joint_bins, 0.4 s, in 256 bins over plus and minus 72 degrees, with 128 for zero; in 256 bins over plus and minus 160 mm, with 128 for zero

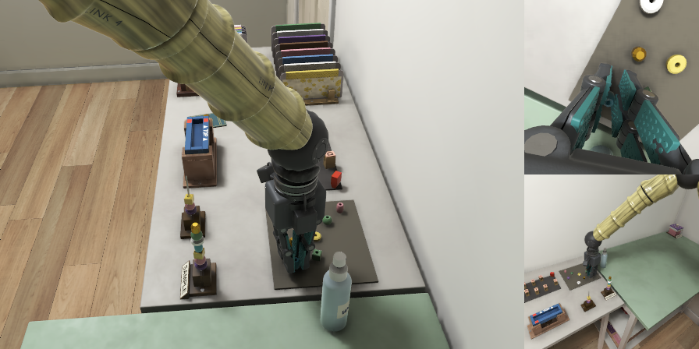R joints 129 25 2 91 -27 -39 -60, 784 -438 33, 0 1 -100, 89 -45 -1, 12. Torso joints 621. Base. Camera 331 -836 691, 54 56 -63, 70 -71 -2

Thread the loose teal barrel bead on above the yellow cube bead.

138 123 129 135 130 125 133 17 128 128 128 128
